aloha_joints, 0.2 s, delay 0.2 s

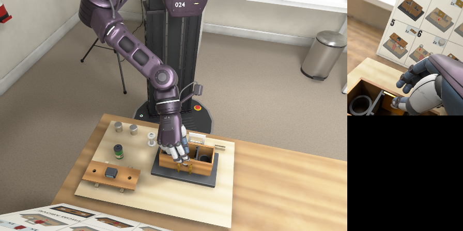R joints 92 34 -115 78 -131 39 -73, 674 -148 100, 24 35 -91, 90 -44 6, 13, tips 13 26 105, 20 52 106, 6 52 105, -8 34 53, -18 33 48. Torso joints 619. Camera 1034 -285 649, -66 18 -73, 23 97 4
[1.614, 0.599, -2.014, 1.357, -2.291, 0.680, -1.281, 0.17, 0.013, 0.026, 0.105, 0.020, 0.052, 0.106, 0.006, 0.052, 0.105, -0.008, 0.034, 0.053, -0.018, 0.033, 0.048, 0.619]

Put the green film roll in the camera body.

[1.639, 0.673, -2.012, 1.441, -2.303, 0.724, -1.251, 0.44, 0.012, 0.015, 0.105, 0.020, 0.064, 0.106, 0.005, 0.063, 0.105, -0.008, 0.034, 0.055, -0.018, 0.033, 0.050, 0.619]
